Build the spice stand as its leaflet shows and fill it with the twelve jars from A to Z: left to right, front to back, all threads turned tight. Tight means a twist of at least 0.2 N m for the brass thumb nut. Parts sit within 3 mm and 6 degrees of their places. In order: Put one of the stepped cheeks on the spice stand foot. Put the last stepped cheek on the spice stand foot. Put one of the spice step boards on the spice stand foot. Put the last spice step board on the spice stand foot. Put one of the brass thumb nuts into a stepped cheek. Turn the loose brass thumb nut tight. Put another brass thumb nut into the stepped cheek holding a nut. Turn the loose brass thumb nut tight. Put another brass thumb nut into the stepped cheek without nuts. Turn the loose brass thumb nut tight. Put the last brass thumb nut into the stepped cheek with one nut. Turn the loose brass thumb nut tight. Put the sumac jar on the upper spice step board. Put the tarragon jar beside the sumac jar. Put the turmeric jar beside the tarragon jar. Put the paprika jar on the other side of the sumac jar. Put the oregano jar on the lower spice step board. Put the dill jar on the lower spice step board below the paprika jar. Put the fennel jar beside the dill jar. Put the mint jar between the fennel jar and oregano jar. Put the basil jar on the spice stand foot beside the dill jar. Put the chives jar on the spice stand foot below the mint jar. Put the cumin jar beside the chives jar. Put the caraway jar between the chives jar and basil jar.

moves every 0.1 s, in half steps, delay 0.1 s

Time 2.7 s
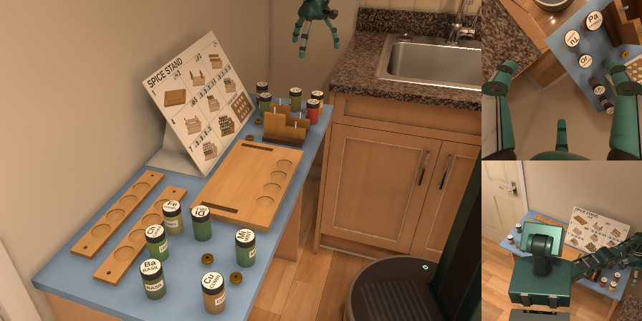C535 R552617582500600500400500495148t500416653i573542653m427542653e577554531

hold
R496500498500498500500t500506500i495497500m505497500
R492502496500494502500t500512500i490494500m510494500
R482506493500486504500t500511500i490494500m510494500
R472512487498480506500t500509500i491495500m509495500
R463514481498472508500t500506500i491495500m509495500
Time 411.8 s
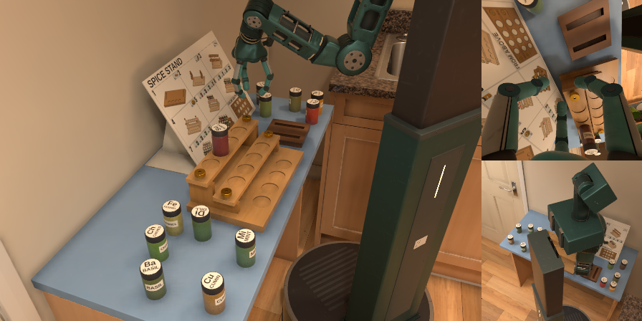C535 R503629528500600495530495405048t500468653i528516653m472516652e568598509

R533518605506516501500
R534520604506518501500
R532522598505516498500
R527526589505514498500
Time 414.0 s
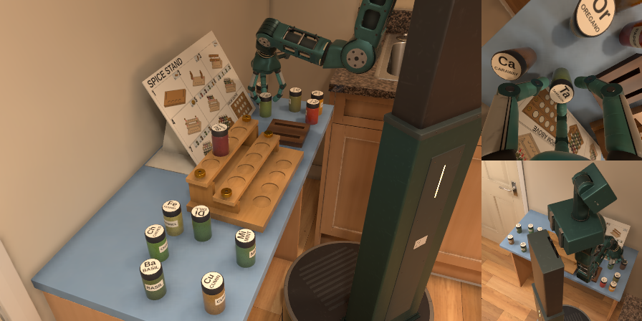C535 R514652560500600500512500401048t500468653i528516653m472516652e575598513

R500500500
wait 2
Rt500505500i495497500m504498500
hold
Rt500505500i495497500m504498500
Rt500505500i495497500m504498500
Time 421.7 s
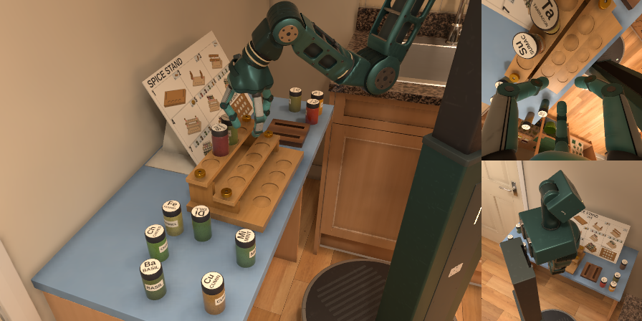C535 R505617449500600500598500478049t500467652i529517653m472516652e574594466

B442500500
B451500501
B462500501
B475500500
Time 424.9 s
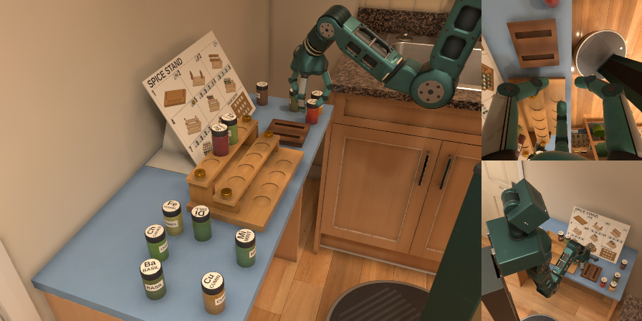C535 R542631512500600499556499417049t500467652i529517653m472516652e603598464

R528516606503528499500
R528518606502528501500
R528518606502528501500
R529516608503528499500
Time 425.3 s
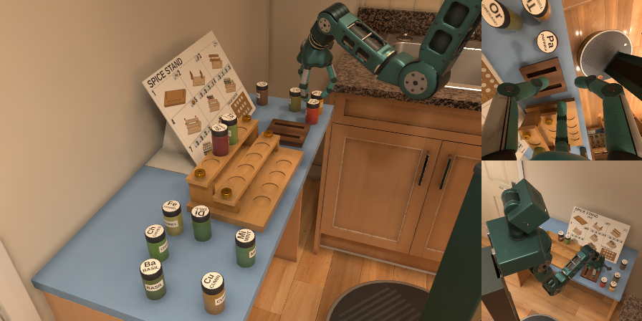C535 R548635533500600499538499407049t500467652i529517653m472516652e599596472

R528516606503528499500
R525516598502526501500
R523516588500522500500
R519516573501518498500
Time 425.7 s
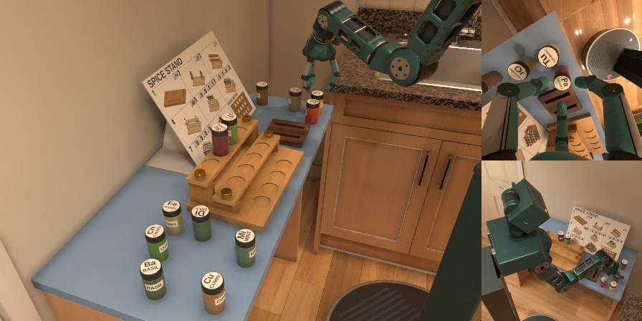C535 R554638554500600499520499402049t500467652i529517653m472516652e595593484

R516516556503514499500
R510514535503510499500
R505514518502506501500
hold
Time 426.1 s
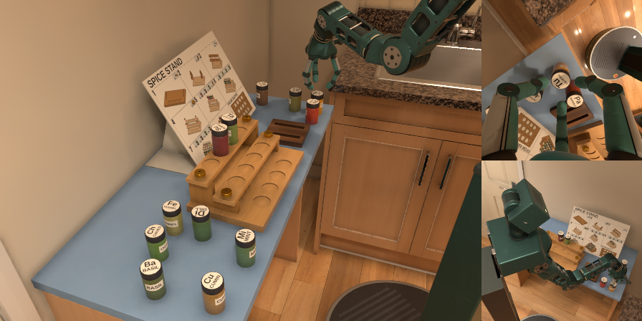C535 R557642562500600499513499401049t500467652i529517653m472516652e594590489

hold
R500500500
hold
R500500500
hold
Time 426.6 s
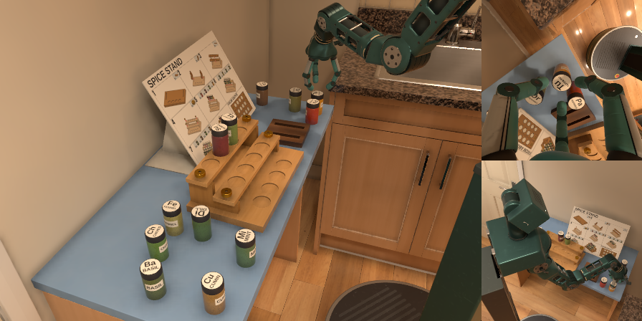C535 R557642562500600500513500401049t500467652i529517653m472516652e594590489

hold
R500510500
R500522500
R500534500
R500542500
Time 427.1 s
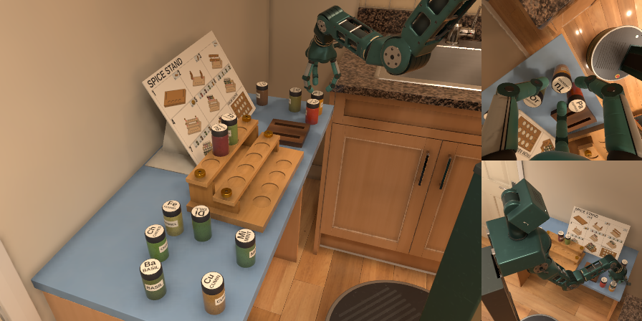C535 R557645562500600500513500401049t500467652i529517653m472516652e594590489

R500536500
R500524500
R500510500
hold
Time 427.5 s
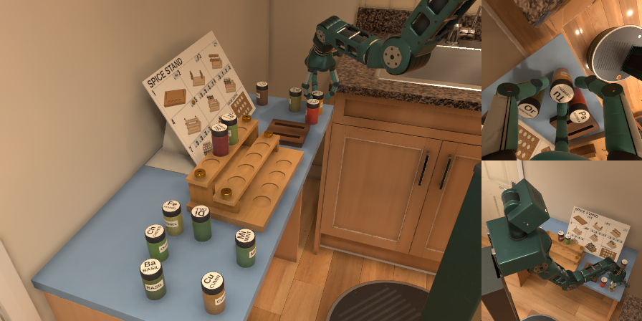C535 R557652562500600500513500401049t500467652i529517653m472516652e594590489

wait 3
Rt500505500i495497500m504498500
hold
Rt500505500i495497500m504498500
Rt500505500i495497500m504498500
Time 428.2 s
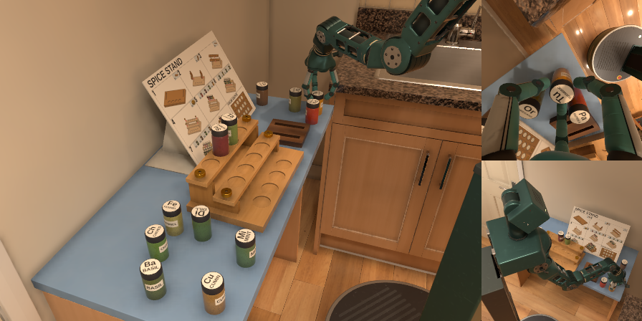C535 R557651562500600500513500401041t500471652i525514653m475515653e594590489

Rt500505500i498499500m501500500
R500498500t500502499i496498498m503498499
R500488500t500505498i491495496m509495497
R500474500t500509496i486492494m514492494
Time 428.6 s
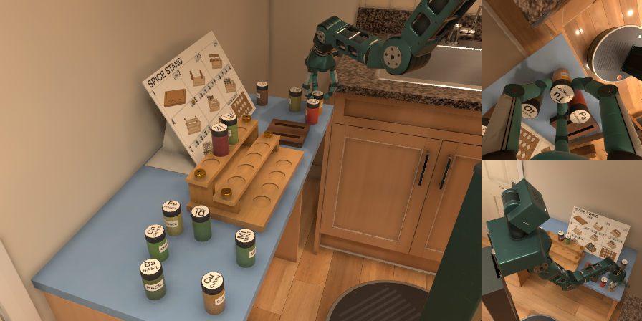C535 R557651562500600500513500401038t500473653i523513653m476514653e594590489

R500446500t500507497i490494496m511494496
R497424497t500507497
R485414484500502500500t500508497i489494495m511494495
R470418469t500509496i487493494m513493494
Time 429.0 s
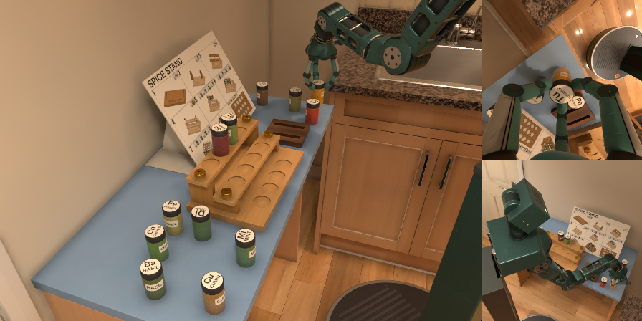C535 R556637561500600500512500401037t500474652i523513652m476514653e594590488

R450434446498504499500t500510497i486492494m514492494
R434454428498506499500t500510496
R424470416
R423478414500506500500
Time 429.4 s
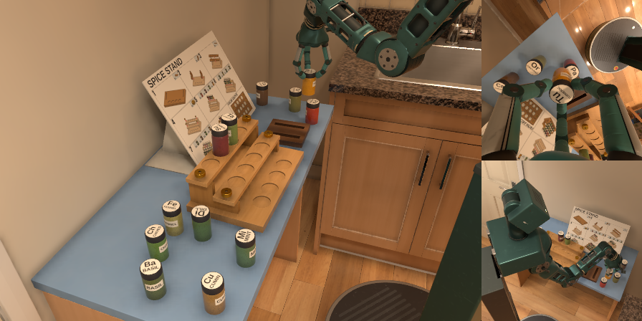C535 R546627550500600500509500400036t500474652i523513652m476514652e590590486

R423480414500506500500
R423482414498506499500
R421482413498506499500
R421482413498506499500
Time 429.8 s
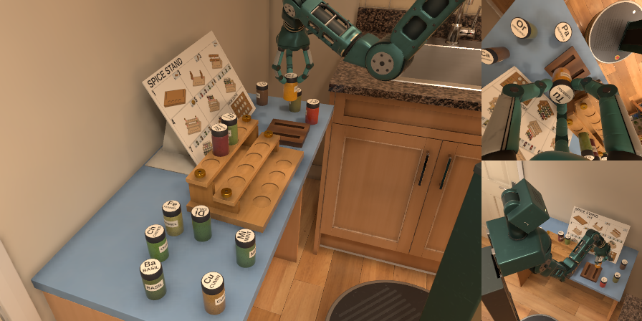C535 R527623530500600500505500400036t500474652i523513652m476514652e580589479

R422482415500506500500
R423482414500506500500
R423482414500506500500
R423482414499506502500
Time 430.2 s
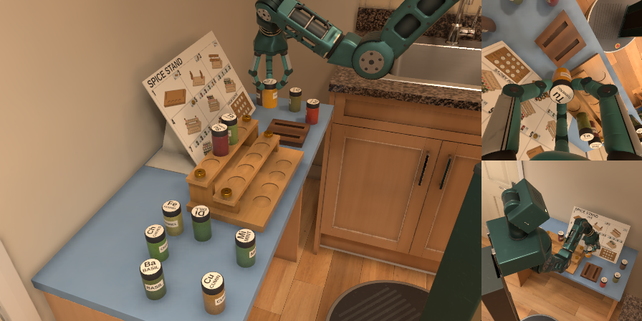C535 R511619513501600501500501400036t500474652i523513652m476514652e569584473

R424484416497506501500
R429490421498506499500
R439506432500504500500
R454520448500504500500
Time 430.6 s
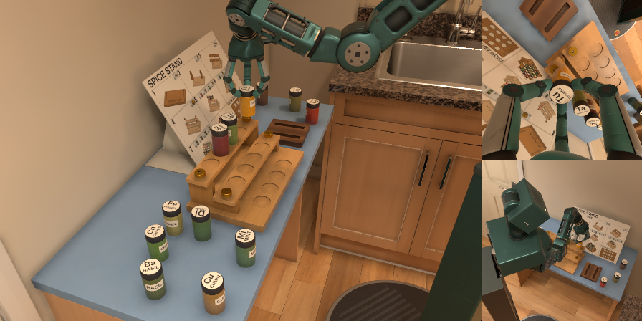C535 R496618497501600501496501400036t500474652i523513652m476514652e558577467

R474526470
R488522488
R501514498
hold
